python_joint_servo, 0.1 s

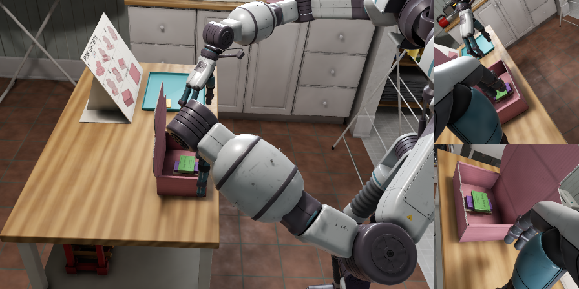R joints 64 59 -64 106 77 -52 -11, 648 -223 961, 0 0 -100, 62 78 0, 83, tips 21 6 154, 30 110 155, 6 110 154. L joints 53 42 -30 98 90 -94 -54, 632 223 1048, 0 0 -100, 5 100 0, 119, tips 21 14 152, 30 -129 154, 6 -130 155. Torso joints 549. Base. Camera 647 1052 1772, -4 -79 -61, -100 1 6
right.servo_j([1.112, 1.025, -1.112, 1.852, 1.338, -0.912, -0.184])
right.gripper.move(0.083)
right.move_thumb(0.021, 0.006, 0.154)
right.move_index(0.030, 0.110, 0.155)
right.move_middle(0.006, 0.110, 0.154)
left.servo_j([0.933, 0.741, -0.531, 1.711, 1.566, -1.632, -0.950])
left.gripper.move(0.119)
left.move_thumb(0.021, 0.014, 0.152)
left.move_index(0.030, -0.129, 0.154)
left.move_middle(0.006, -0.130, 0.155)
torso.move(0.549)
base.move(0.000, 0.000, 0.000)

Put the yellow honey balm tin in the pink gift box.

right.servo_j([1.085, 1.078, -1.089, 1.852, 1.278, -0.882, -0.062])
right.gripper.move(0.084)
right.move_index(0.030, 0.109, 0.155)
right.move_middle(0.006, 0.110, 0.155)
left.servo_j([0.934, 0.741, -0.531, 1.709, 1.565, -1.633, -0.950])
left.move_index(0.030, -0.130, 0.153)
left.move_middle(0.006, -0.131, 0.155)
